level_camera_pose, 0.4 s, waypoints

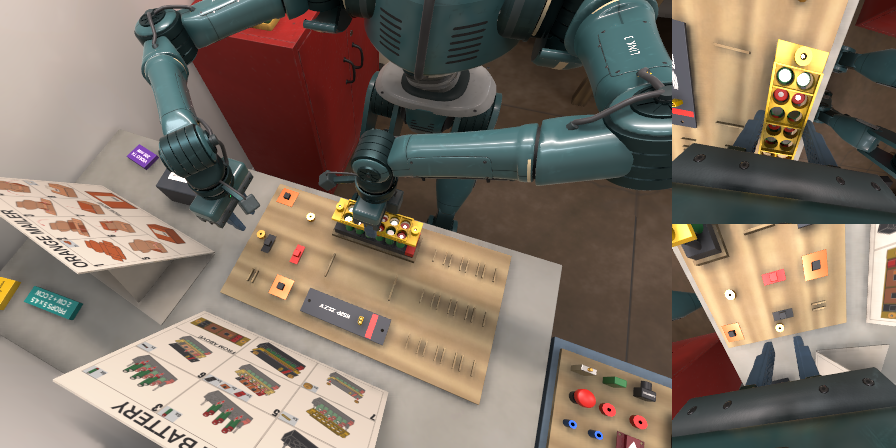R -249 559 298, 1 100 0, -40 0 -92, 28. L 14 604 300, 0 100 0, 39 0 92, 51. Base. Camera 701, -10 89 44, 99 11 0
R438640325501600500460500408028 L503651325500600500539500592051 B500500500

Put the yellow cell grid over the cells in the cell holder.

L503654325500600500539500592041
